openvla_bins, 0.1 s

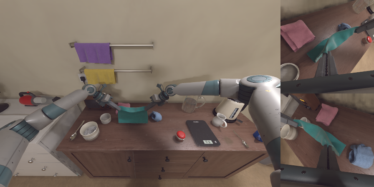R 51 122 743, -59 56 59, 76 14 63, 3. L -173 121 742, 58 56 58, 76 -14 -63, 3. Base. Head 0 35. Camera 802, 0 -82 -58

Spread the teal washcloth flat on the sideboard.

128 137 127 125 128 128 8 128 137 127 126 128 128 8 128 128 128 128 128
